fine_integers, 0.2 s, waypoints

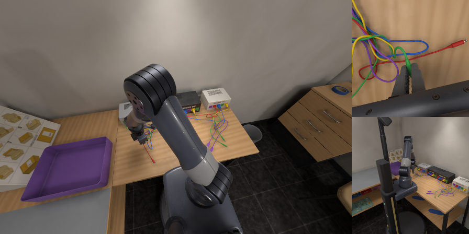R 377 276 83, -1 1 -100, -92 -39 1, 8. Base. Head -12 53. Camera 14 140 770, 59 -12 -80, -20 -98 0
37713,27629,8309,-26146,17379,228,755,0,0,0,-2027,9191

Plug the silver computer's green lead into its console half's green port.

40810,23220,8341,-22509,21821,87,47,22,-2,-4,-2028,9191
